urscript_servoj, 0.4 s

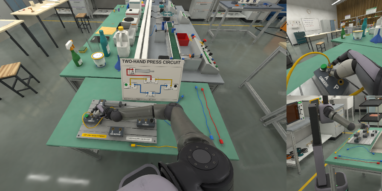R joints 54 29 95 91 -6 26 -44, 548 111 73, 16 82 -54, 99 -13 9, 3, tips 15 26 104, 14 46 106, 6 38 53, -9 36 47. Torso joints 824. Base. Camera 118 -34 670, 56 -27 -79, -44 -90 0
servoj([0.9375, 0.5102, 1.6546, 1.5904, -0.1060, 0.4551, -0.7730])
rq_move(244)
set_thumb([0.015, 0.026, 0.104])
set_index([0.014, 0.046, 0.106])
set_middle([0.006, 0.038, 0.053])
set_ring([-0.009, 0.036, 0.047])
set_torso([0.824])
set_base([0.000, 0.000, 0.0000])

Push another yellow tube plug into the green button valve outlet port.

servoj([0.8954, 0.4920, 1.6672, 1.5501, -0.1577, 0.4326, -0.7563])
rq_move(255)
set_thumb([0.017, 0.056, 0.090])
set_index([0.021, 0.016, 0.089])
set_ring([-0.009, 0.035, 0.047])
set_base([0.000, 0.000, 0.0002])
